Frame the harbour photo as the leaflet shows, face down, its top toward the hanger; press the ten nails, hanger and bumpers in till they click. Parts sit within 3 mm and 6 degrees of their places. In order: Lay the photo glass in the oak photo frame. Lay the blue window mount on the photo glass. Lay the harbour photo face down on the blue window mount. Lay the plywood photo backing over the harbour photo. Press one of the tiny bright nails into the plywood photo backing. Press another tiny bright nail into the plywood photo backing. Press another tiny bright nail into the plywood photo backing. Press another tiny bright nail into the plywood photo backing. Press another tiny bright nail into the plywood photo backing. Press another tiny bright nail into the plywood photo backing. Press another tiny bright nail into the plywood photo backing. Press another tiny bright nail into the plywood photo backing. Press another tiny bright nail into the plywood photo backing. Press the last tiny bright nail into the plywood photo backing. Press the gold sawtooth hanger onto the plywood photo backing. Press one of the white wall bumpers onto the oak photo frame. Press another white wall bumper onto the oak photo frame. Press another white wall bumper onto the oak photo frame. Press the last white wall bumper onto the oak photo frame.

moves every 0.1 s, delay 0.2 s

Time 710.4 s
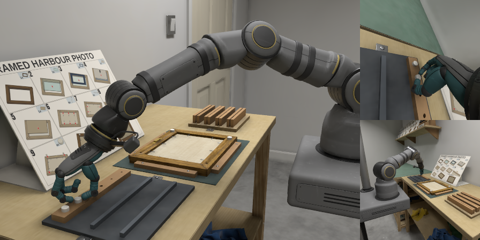C516 R450584402500600500406500465005t514526591i515550592m505537563e541514447

Rt500501499i500498499m500500499
Rt501504498i501496497m500500497
R500498501t501505497i501495497
R500495501m500500497
R501490501t500506498i501494498m500500497
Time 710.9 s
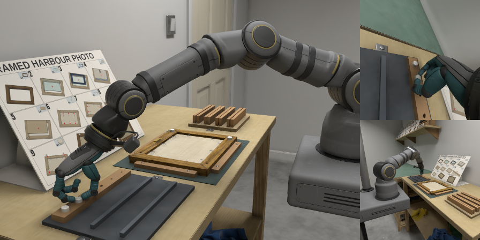C516 R450584402500600500406500465004t515526590i515548591m505537561e541514447

R502484502
R506482504500499500500m500500497
R513482510500497500500i501494497
R524485517499494500500
R538490527499491500500m500500498
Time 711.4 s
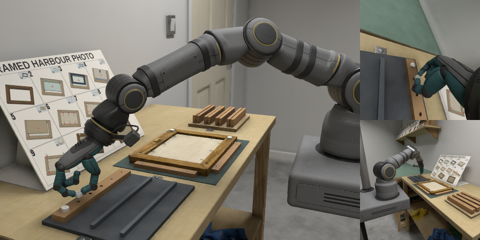C516 R451579402500600500407500464003t514527590i515548592m505537557e543510449

R550494536500488500500
R561497543500486500500
R567499547500484499500m500501498
R570499549500483499500e545477561
R571500550500483499500e549486563
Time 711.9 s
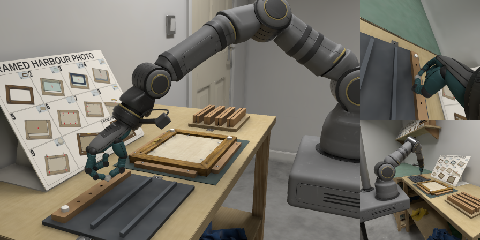C516 R468576414499600500412499452003t514527590i515548592m505537554e555495465

R571499550500483499500e553493563
R570499549500484499500e557500561
R568499548500484499500
R563501544500485499500
R553503538500487499500
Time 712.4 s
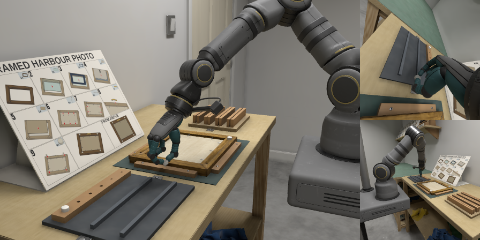C516 R496576433499600500425499434004t514527590i515548592m505538553e576491489

R540505529500490500500
R525509518
R513511510
R505511504
R502509502500499499500
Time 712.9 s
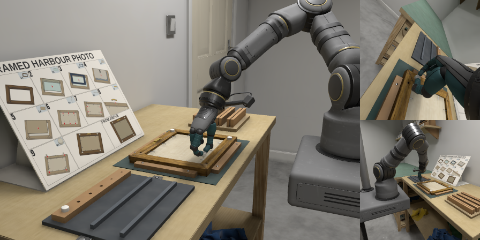C516 R514578446499600500436499423004t514527590i515548592m505538553e591496500

hold
hold
hold
hold
hold
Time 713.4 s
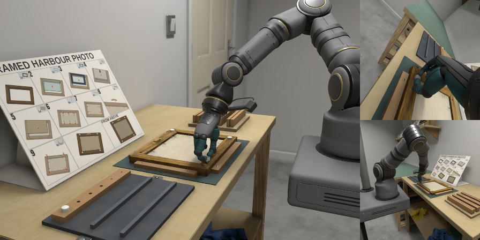C516 R515581446500600500437500423004t514527590i515548592m505538553e591497501

hold
R499500500
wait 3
Rt501510496i502490494m500500501
R499500499t502516491i503485489
R499501499t503520489i504482486
R499503499
R499505500t503521488i504480485m500500499
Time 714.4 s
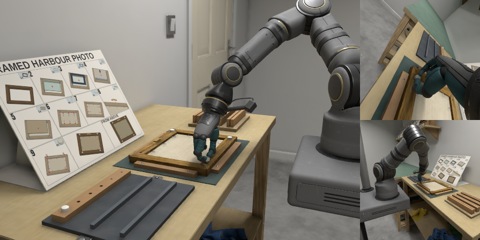C516 R515581446500600500437500423003t514527590i516548592m505538553e590497500

R500507501
R500509501
R500511501
R499500500
Ri504481487
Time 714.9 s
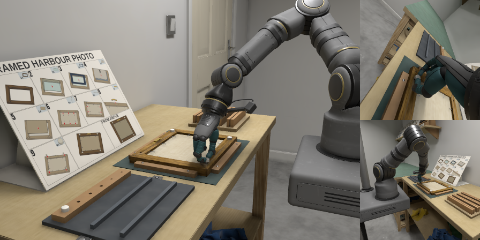C516 R515582446499600500436500423003t514527590i516548591m505538553e589497500

hold
R500500501
hold
hold
R500500501
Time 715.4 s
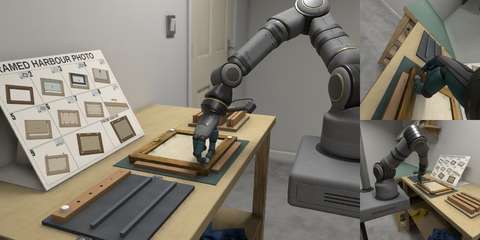C516 R514582446500600500437500423003t513527591i515548592m505538553e589497500

R500499501t503517490i503483488
Rt503514492i503486490
R500498501t502512494i502487492
R500499501499501500500t502511495i502489493
Rt502510495i502490494
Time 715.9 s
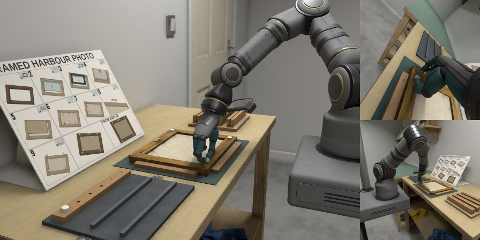C516 R515582446500600500437500423003t514527591i516548592m505538553e590497500

R500500501t502509495
Rt501508496i500491495
hold
Rt502508497
Ri501492495
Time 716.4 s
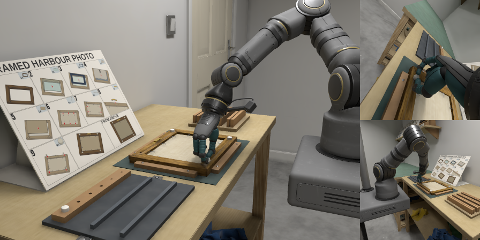C516 R515581446500600499436499423003t513527591i515547593m505538553e590497501

hold
Rt501504498i501496497
Rm500500501
R501501501m500500502
R501502501m500499503
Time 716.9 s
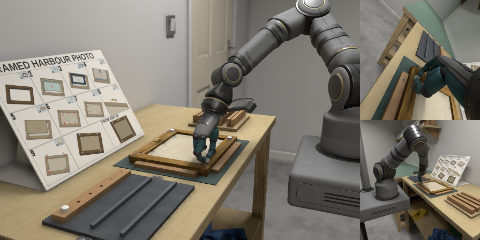C516 R515581446500600499436499423003t514526591i515547592m505538553e590497501

R500503501
R500502500
hold
hold
Rm500500501
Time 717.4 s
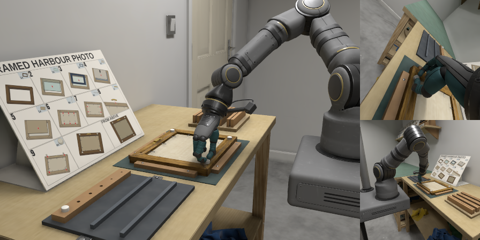C516 R515582446500600499436499423003t515527591i515547592m505537556e590498501

R500502500t501508497i502493496
R500505501t501510495i502490494m500501499
R500507500t501512494
R501509500t502514493i501488492m500500498
R501511500t503516492i501486491m500500498
R501513501t503518491i501485490
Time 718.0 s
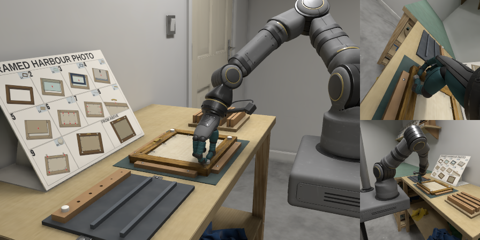C516 R515583446499600499436499423003t514526590i518547591m505538555e589498501

R499500501t504520489i503483489
hold
hold
R500500501t504521489i504482488
Rt504521488
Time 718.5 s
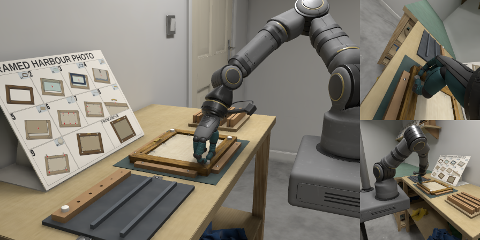C516 R515583446500600499436500423003t513526590i516547591m505537553e589498501

hold
R499500500t504521487i505481486
hold
hold
hold
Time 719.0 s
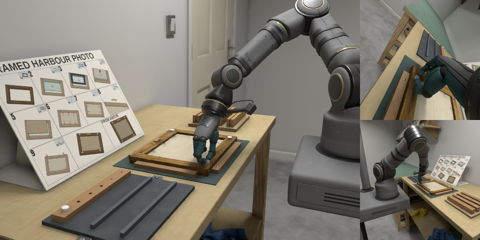C516 R515583446500600499436499423003t514527591i515547592m505537553e589498501

hold
R500500500
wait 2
Rt503519489i504484488
Rt501509496i502493496
Rt500499500i500501500
hold
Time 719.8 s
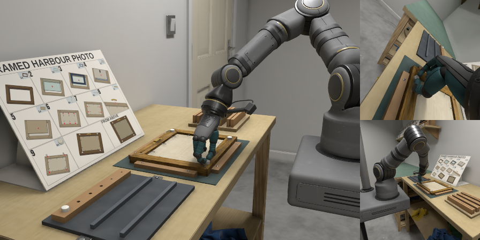C516 R515583446500600499436499423003t514526591i515547592m505537553e590497501

R500500500t500498500i499502500
Rt500497500i499503500
Rt500495500i499505500
Rt500494500i499509499m500499504
Rt500498500m500500505
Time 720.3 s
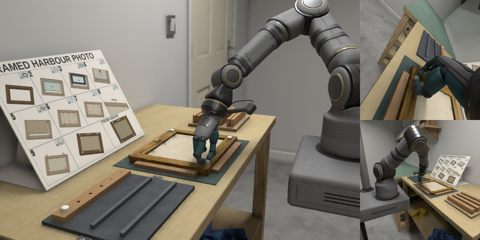C516 R515583446500600499436499423008t514523591i515550592m505537553e589497501

Rm500500505
Rt501501499m500500505
R500497501m500500504
R500493501m500500503
R496488497500501500500
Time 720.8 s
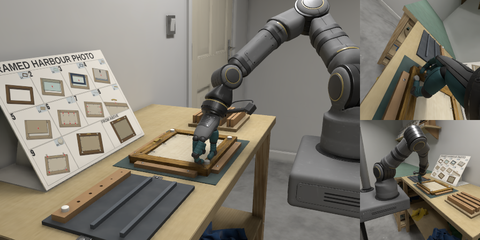C516 R515582446500600499436499423013t514521591i514557591m505537561e590497501

R490484492500502500500
R476484481500505500500
R462487470500508500500
R446491457500511500500
R434495448500514500500
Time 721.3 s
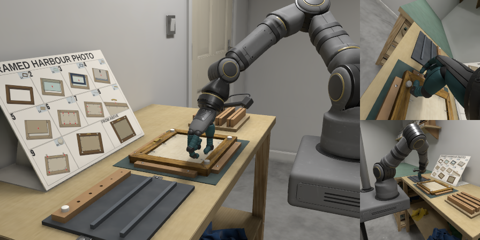C516 R509577442500600500432500426013t514521590i514557591m505537562e585494496

R426497442500516500500
R422498439500517501500
R421497438501517502500
R422497438501518502500e447525429
R425498440501517502500e452536431
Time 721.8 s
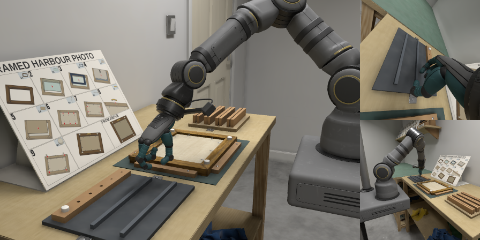C516 R480576420502600499419501442013t514521590i514557591m505537562e560493472

R428499443500517502500
R438502451500515502500
R450504460501512502500
R465508472501509502500
R477511482
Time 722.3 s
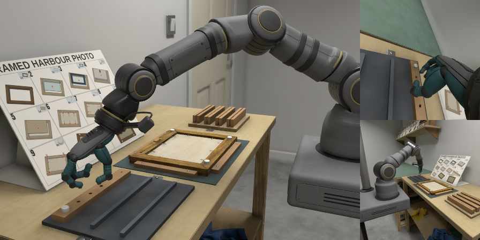C516 R452576399501600499408501460013t514521590i514557591m505537562e543511447

R487513491500503501500
R493512497
R497508500
hold
hold
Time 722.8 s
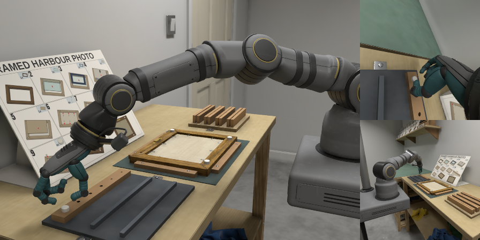C516 R446580394501600500406500465013t514521590i514557591m505537562e540521439

hold
R501500501
hold
R501501501
R501503501500501500500
R501506501
R501507500
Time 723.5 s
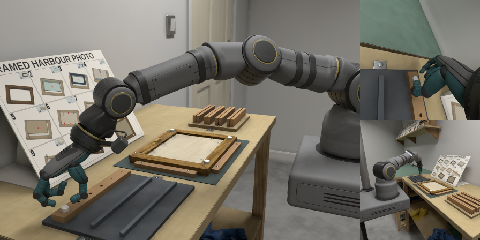C516 R446581394500600500406500465013t514521590i514557591m505537562e540521439

R501507500t500504500i500496500
Rt500505500
R500502501i500495500
Ri500495500
Ri500495500
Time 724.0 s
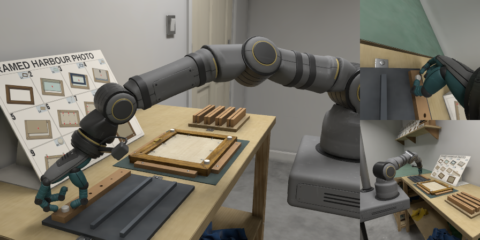C516 R446584394500600500406500466008t515525590i515554591m505537562e540522439

Rt500502500i501495500
Rt500502500i501495500
Rt500499499i500499499
Rt500502498i500498498m500500499
Rt501505497i501496497m500500497
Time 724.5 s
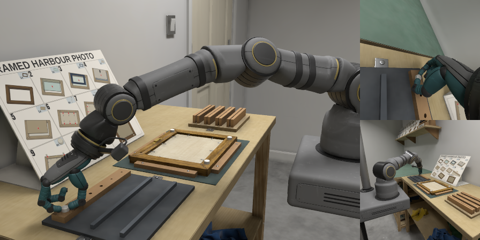C516 R446584394500600500406500466004t514526591i516549592m505537562e540522439

R501498501
R501495501t501506499i501494498m500500497
R501490501m500500497
R501485502
R502482506t500506498i501494497m500500497
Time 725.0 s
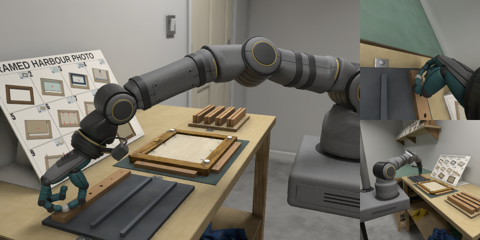C516 R446583394500600500406500466003t515527590i516549592m505537558e540522439

R505482515
R510485528
R516490544t501506497m500500498
R521494557
R525497568
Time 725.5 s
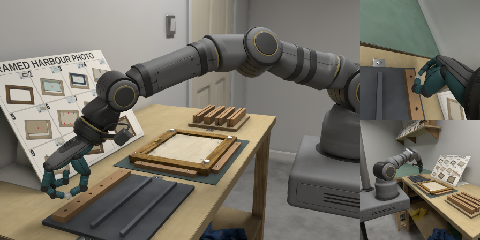C516 R448577399500600500406500466003t514527590i515549592m506537555e542513445

R528498575
R529499579e527472553
R530499580e529478553
R530500580e530484553
R529500579e532489551
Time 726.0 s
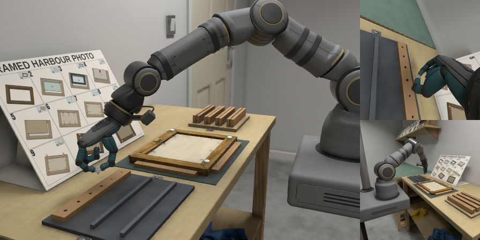C516 R458576426500600500406500466003t515527590i515548592m506537554e552499465

R528500578e532494549
R526501572m500501499e531499544
R522503560e526503537
R516506545e519505527
R510510528e510506517
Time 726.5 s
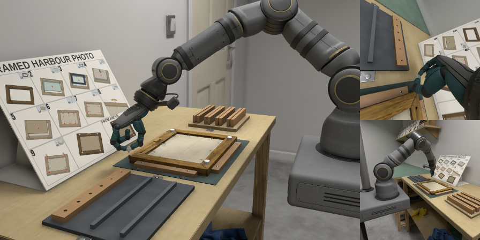C516 R470577457500600500406500466003t515527590i515548592m506538553e564496484

R505512515e503506509
R502511506e499505504
R501508502e498503502
Re499502501
R500502500
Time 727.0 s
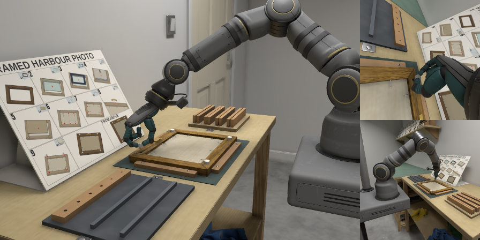C516 R473581466500600500406500466004t515527590i515548592m506538553e566498488

hold
hold
hold
Rt501510496i502490494m500500501
Rt502516492i503485490
R500501500t502520489i504482487
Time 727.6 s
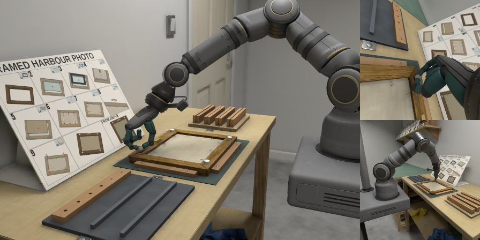C516 R473581466500600500406500466004t515527590i515549592m506538553e566499488

R500504500i504481486
R500506500t503520488i504480486m500500499
R501507501
R501507501
R500508501
